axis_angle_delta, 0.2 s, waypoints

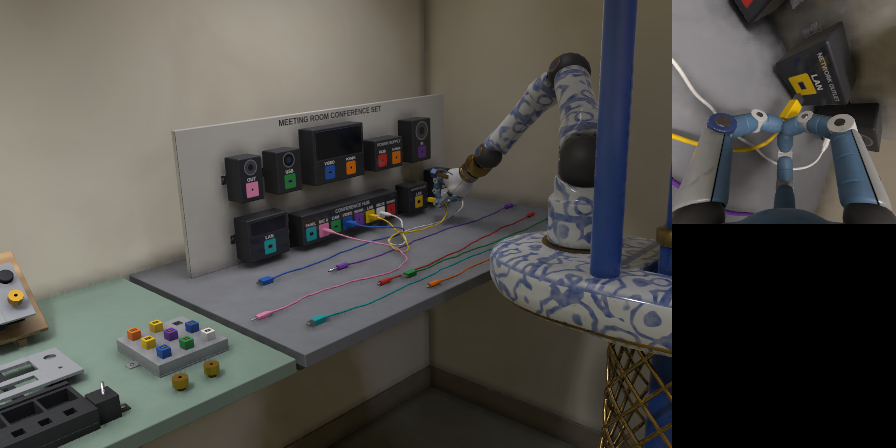R 663 -284 58, 77 -8 -63, 25 -87 42, 1, tips 0 -10 133, 5 3 130, -8 6 133. Base. Camera -556 1262 526, 71 -65 -26, -69 -73 -5

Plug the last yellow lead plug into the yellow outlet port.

position: 1.5 0.1 -0.9; rotation: -0.24 -0.03 -0.97 1.7; gripper: 0.2; thumb: 0.0 1.4 -1.1; index: -1.4 -0.8 -1.2; middle: 1.8 -1.2 -1.7
